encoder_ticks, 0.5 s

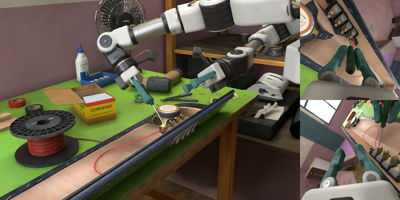R joints 18 116 73 105 -29 -15 -53, 353 276 169, 21 97 -13, 78 -25 -58, 22. L joints -6 93 -67 42 -131 -109 4, 464 327 126, -71 2 -71, -43 78 46, 11. Torso joints 731. Camera -53 956 423, 59 -73 -35, -78 -62 -3
2255,3368,2884,3246,1722,1878,1443,22,1976,3111,1286,2528,554,807,2092,11,731

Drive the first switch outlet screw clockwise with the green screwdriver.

2255,3368,2884,3246,1722,1878,1443,22,1982,3148,1206,2501,635,780,2832,0,731
